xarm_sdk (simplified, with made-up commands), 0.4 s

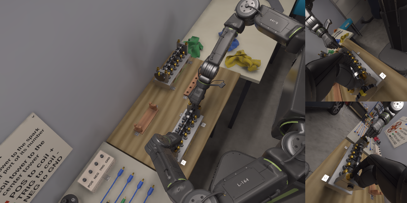R 430 -21 156, 0 -3 -100, 22 97 -3, 0, tips 9 41 99, 17 44 105, 5 40 54, -8 35 46, -18 35 41. L 439 229 169, 0 3 -100, 22 98 3, 14, tips 12 -21 105, 12 -58 105, 5 -37 62, -8 -34 55, -18 -32 50. Base. Camera 274 560 1108, 33 -45 -83, -88 -46 -10
right.set_servo_cartesian([430.3, -20.6, 156.1, -178.2, 0.4, 167.0])
right.set_gripper_position(0)
right.move_thumb(9.5, 41.0, 98.5)
right.move_index(17.1, 44.0, 105.4)
right.move_middle(5.3, 40.0, 54.0)
right.move_ring(-7.9, 35.3, 45.5)
right.move_little(-18.2, 35.0, 41.3)
left.set_servo_cartesian([438.7, 229.0, 169.4, 178.1, -0.2, 167.4])
left.set_gripper_position(146)
left.move_thumb(12.4, -20.7, 104.7)
left.move_index(12.4, -57.7, 105.4)
left.move_middle(5.5, -36.5, 62.2)
left.move_ring(-8.0, -34.2, 55.2)
left.move_little(-18.2, -32.5, 49.5)
base.move(0.0, 0.0, 0.0)

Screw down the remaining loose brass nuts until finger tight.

right.set_servo_cartesian([426.7, -22.0, 157.1, -178.1, 0.3, 167.1])
right.set_gripper_position(107)
right.move_thumb(11.7, 21.7, 103.0)
right.move_index(14.5, 56.0, 106.7)
right.move_middle(5.3, 38.1, 59.0)
right.move_ring(-8.6, 34.1, 53.4)
right.move_little(-17.4, 33.1, 48.7)
left.set_servo_cartesian([438.2, 228.8, 169.6, 178.1, -0.2, 167.4])
left.set_gripper_position(147)
left.move_thumb(12.3, -20.9, 104.7)
left.move_index(12.5, -57.5, 104.9)
left.move_middle(5.4, -36.6, 62.4)
left.move_ring(-8.0, -34.2, 55.3)
left.move_little(-17.7, -32.4, 48.7)
base.move(0.3, 0.2, 0.0)
